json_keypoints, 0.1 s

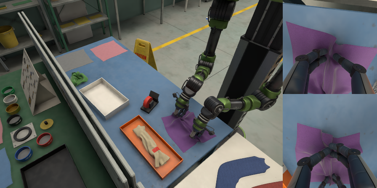R 495 -69 45, 0 0 -100, -100 5 0, 0, tips 0 -6 143, 12 6 144, -12 6 144. L 514 84 17, 0 0 -100, 100 -2 0, 14, tips 0 16 145, 12 -14 146, -12 -15 146. Base. Camera 1076 342 944, -40 -57 -72, -79 61 -3
{"right": {"points": [495.4, -68.9, 164.9, 505.2, -69.7, 44.9, 485.2, -68.7, 44.9], "thumb": [0.0, -6.4, 142.5], "index": [11.5, 5.6, 144.3], "middle": [-11.5, 6.1, 144.3]}, "left": {"points": [513.7, 83.8, 136.8, 530.8, 83.3, 16.8, 497.1, 84.0, 16.7], "thumb": [0.0, 16.2, 144.8], "index": [11.5, -14.4, 146.0], "middle": [-11.5, -14.7, 146.1]}, "base": [0.0, 0.0, 0.000]}

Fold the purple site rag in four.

{"right": {"points": [495.7, -68.7, 164.8, 505.4, -69.6, 44.8, 485.4, -68.6, 44.9], "thumb": [0.0, 7.5, 135.4], "index": [11.5, -4.7, 139.9], "middle": [-11.5, -5.0, 139.2]}, "left": {"points": [514.0, 84.3, 134.2, 523.7, 84.1, 14.2, 503.7, 84.4, 14.2], "thumb": [0.0, 4.3, 140.1], "index": [11.5, -5.8, 143.2], "middle": [-11.5, -6.1, 143.2]}, "base": [0.0, -0.2, 0.000]}
